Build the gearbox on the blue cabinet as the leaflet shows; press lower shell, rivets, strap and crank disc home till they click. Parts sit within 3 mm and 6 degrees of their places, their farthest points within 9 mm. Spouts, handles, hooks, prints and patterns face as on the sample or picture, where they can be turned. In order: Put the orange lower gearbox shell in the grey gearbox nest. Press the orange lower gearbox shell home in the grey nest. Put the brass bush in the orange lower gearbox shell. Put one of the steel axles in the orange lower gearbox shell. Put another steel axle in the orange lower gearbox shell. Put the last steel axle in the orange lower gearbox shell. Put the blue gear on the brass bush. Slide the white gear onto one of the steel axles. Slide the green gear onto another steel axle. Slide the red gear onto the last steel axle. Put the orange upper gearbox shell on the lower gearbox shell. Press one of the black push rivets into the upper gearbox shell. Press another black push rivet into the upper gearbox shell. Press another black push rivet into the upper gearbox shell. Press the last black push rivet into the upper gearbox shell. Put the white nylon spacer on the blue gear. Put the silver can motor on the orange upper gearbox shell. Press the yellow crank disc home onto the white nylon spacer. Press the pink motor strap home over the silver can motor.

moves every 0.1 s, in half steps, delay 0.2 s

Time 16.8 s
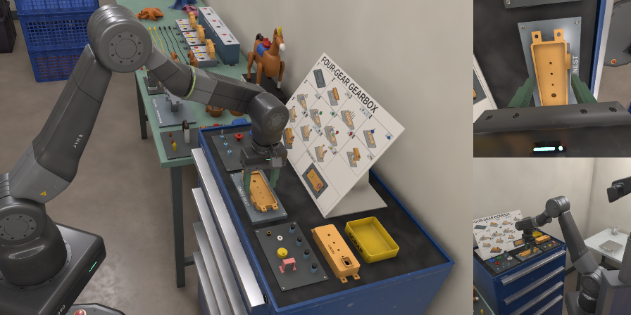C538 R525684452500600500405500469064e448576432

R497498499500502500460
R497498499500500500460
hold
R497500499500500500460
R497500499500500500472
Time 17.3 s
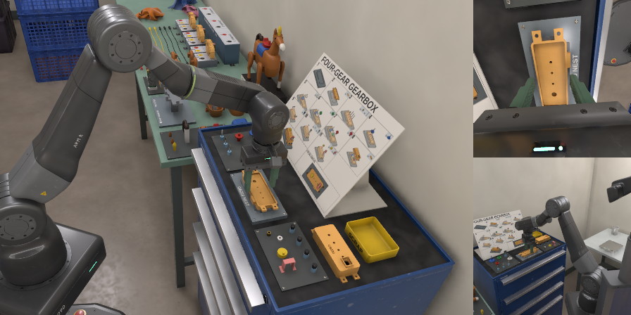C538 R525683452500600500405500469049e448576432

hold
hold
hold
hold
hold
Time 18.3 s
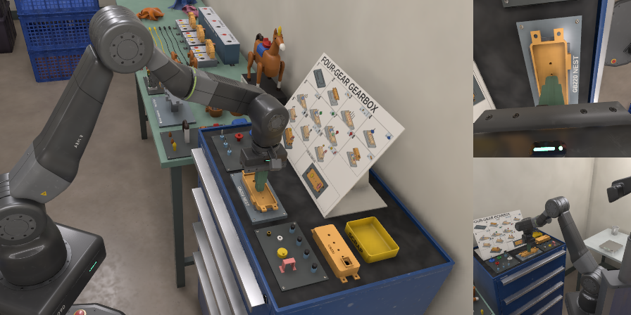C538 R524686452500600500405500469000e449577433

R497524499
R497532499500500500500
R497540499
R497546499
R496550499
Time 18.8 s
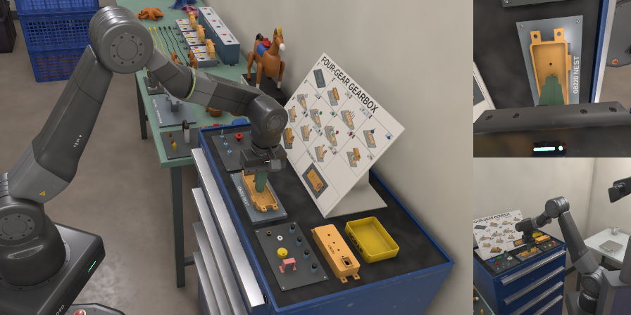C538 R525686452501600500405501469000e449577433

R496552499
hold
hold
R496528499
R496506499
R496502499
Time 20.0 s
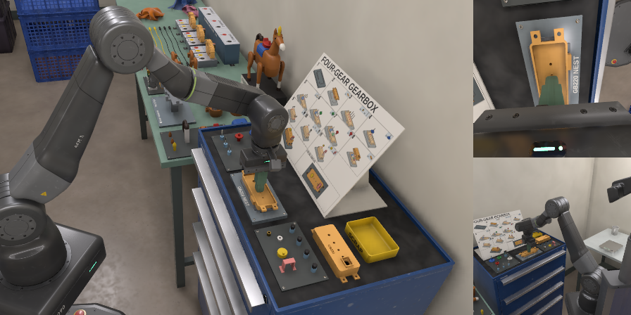C538 R524686452500600500405500469000e449577433

R495482497499500504540
R497488499499500503540
R498494501500500500540
R497498499500500500540
R497500497500500500540
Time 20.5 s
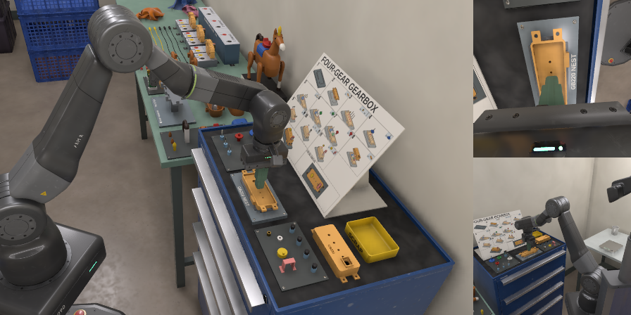C538 R524682452498600499405498469000e448576433

R497500499500500500538
R497498499
R497498499
hold
hold
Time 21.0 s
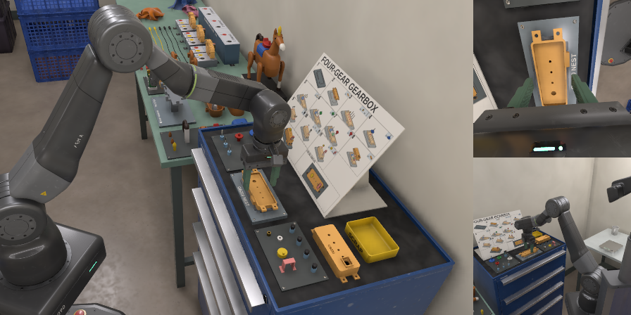C538 R524682452498600499405498469066e448576433

hold
hold
R497500499
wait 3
R497506499
R497512499
R498512501
R500508500
hold
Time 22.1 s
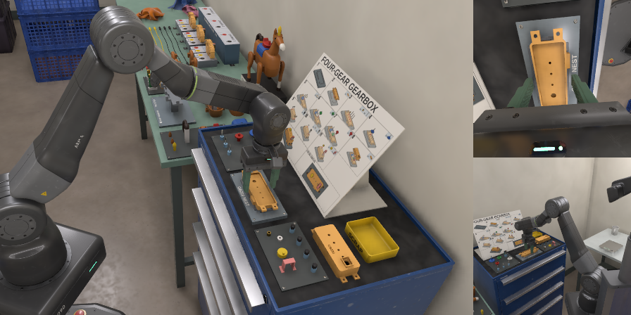C538 R524685452498600499405498469066e449577433

hold
R497498499500500500460
R497498499500500500460
R497498499500500500460
hold
R497498499500500500460
R497498499500500500490
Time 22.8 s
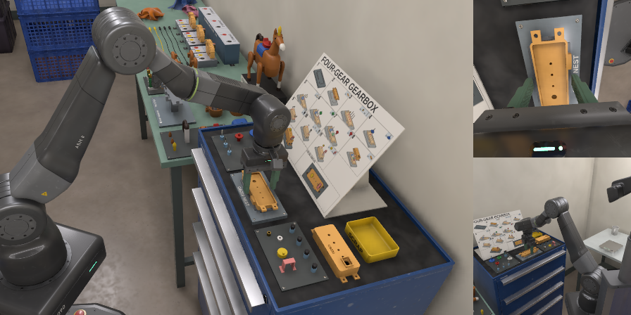C538 R524686452498600499405497469059e449578433

R497498499500500500490
R497498499500500500490
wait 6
R499498498
R499500498
R497502499
R497504499501500497500
R497504499503500495500
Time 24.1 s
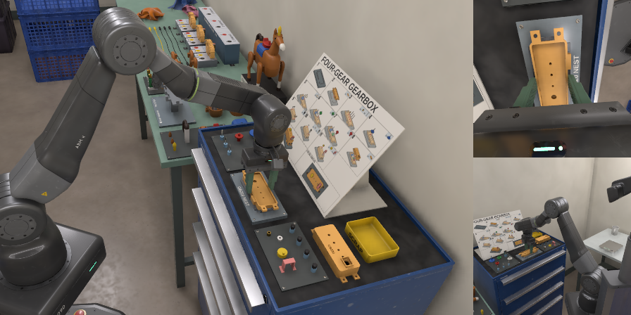C538 R525686452498600499405498469053e450578433

hold
hold
hold
R497510499
R497520499
R497526499
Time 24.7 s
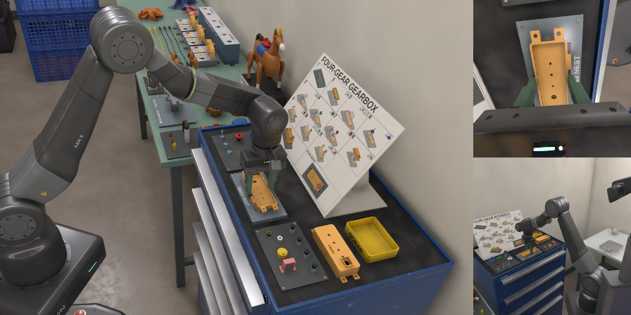C538 R525686452501600500405501469053e449577433

R497532497
hold
hold
R497516499
R497502499499500503511
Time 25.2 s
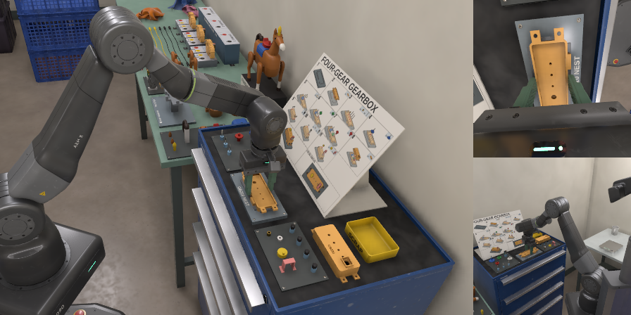C538 R524687452501600500405501469053e449577433

R497500499
R497498499
hold
hold
hold
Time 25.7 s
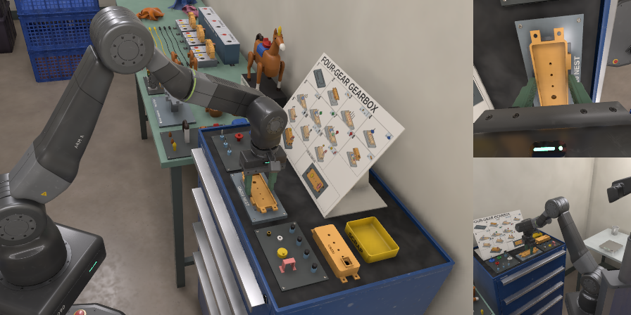C538 R524687452501600500405501469063e449577433

R497498497
hold
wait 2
R499488496
R498476488
R502474463
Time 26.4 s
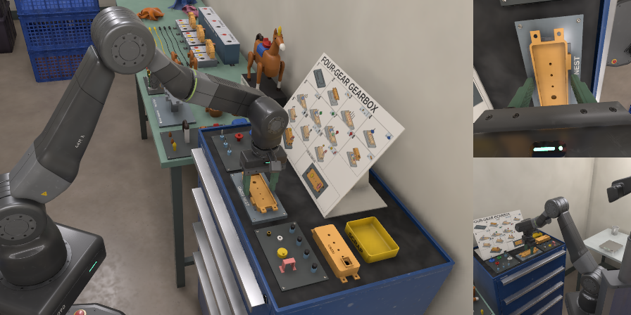C538 R524687452500600500405500469064e449577433

R507480439500500500460
R510490418500500500460
R509498408499500498460
R509500408499500498463
R509500415500500500500
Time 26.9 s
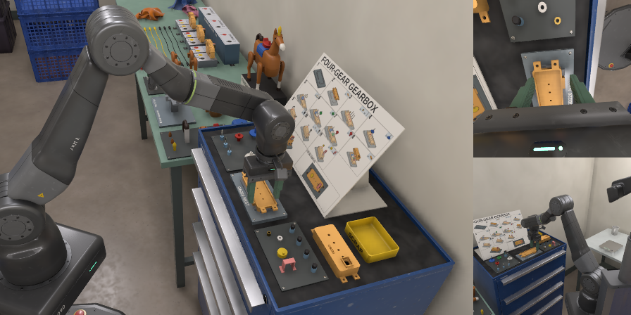C538 R527682437500600500405500469049e448575427

R509506427
R506510443
R501514466
R499516484
R498510494
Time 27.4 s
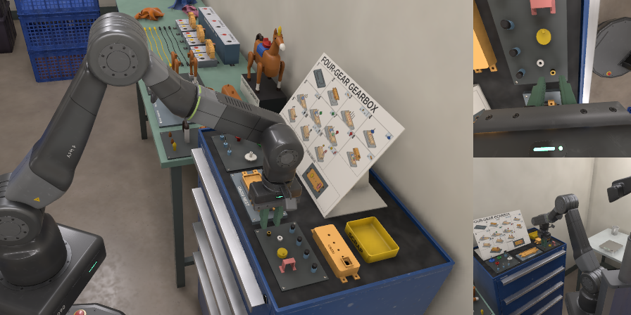C538 R529684418500600500405500469023e451575418

R497504499
hold
hold
hold
R499504498
R499512498
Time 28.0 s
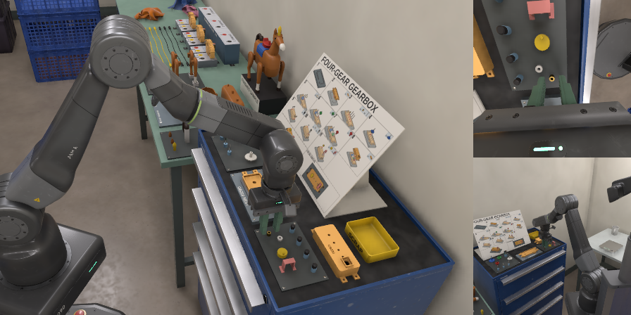C538 R529686417500600500405500469023e452576417

R497512499
R497508499
R497504499
hold
hold
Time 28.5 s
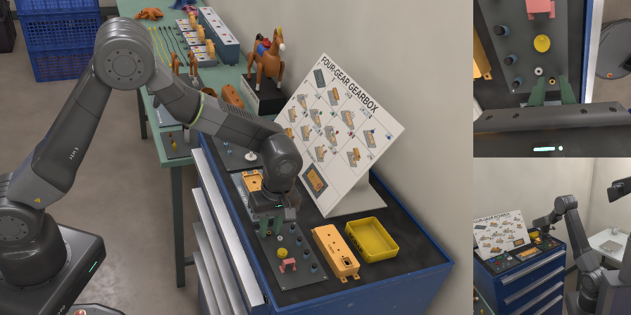C538 R529689417500600500405500469023e453577417

R497498499500500500477
hold
hold
hold
hold
hold
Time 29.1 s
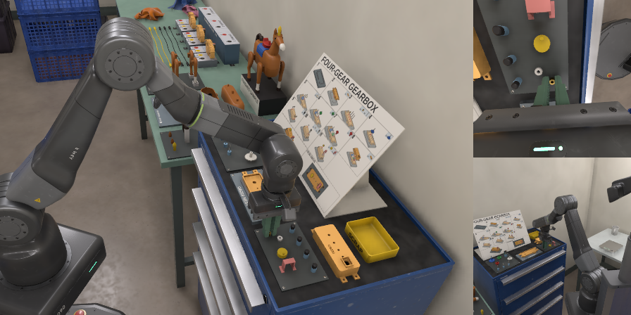C538 R529689417500600500405500469008e454577417

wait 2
R497484503
R496468512
R490464539
R484468571
R481478595
R480488604
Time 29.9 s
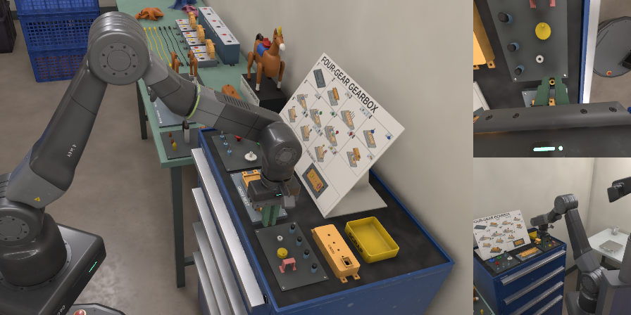C538 R528683423500600500405500469008e451575419

R478492604
R478494603
R480498591
R485502575
R490512546
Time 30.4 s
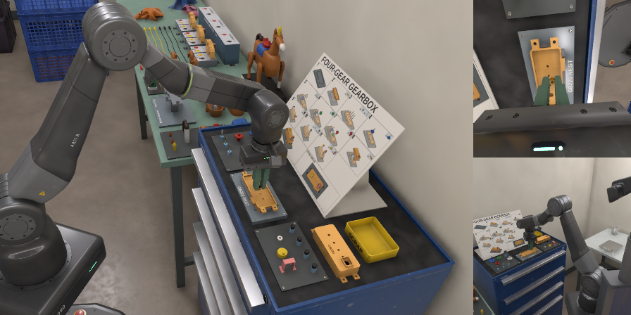C538 R523681451500600499405500469008e446575431

R493520523
R496516508
R498508501
hold
hold
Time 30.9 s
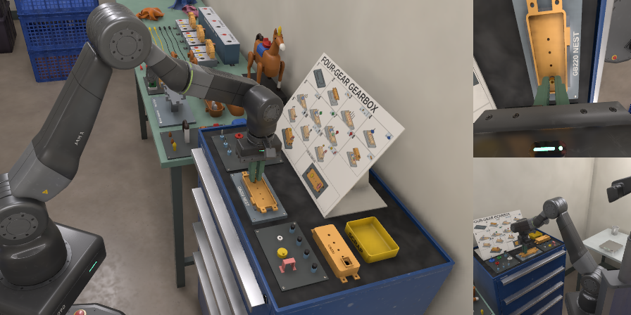C538 R522684461500600500405500469008e447577437

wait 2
R497500499495500497500
R497502499490500495500
R497504499
R497504497
R497502497
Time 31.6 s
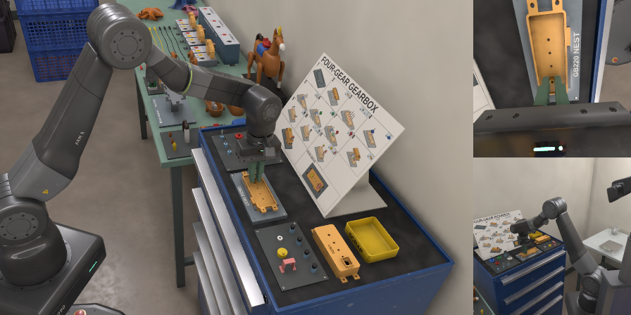C538 R522685461502600496405500469008e446577438

R496502499
R496502501501500502500
R496504501503500503500
R497506499507500502500
R499506496509500501500
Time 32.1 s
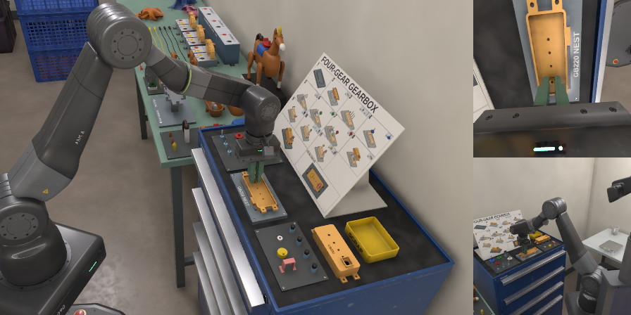C538 R522686461502600495405500469008e447577438

hold
hold
hold
R499502496494500500500
R498498494491500497500
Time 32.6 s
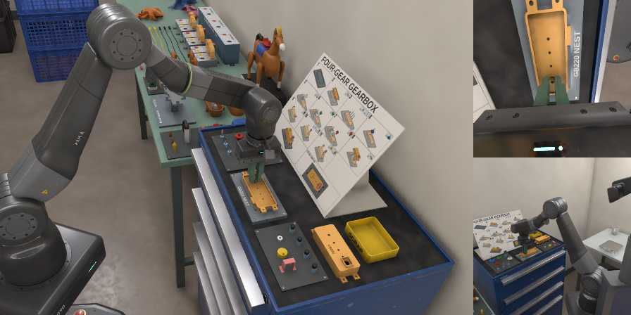C538 R522686461501600500405501469008e447577437

R498498494493500498500
R497500497
R498502501
R496502501
R497502503
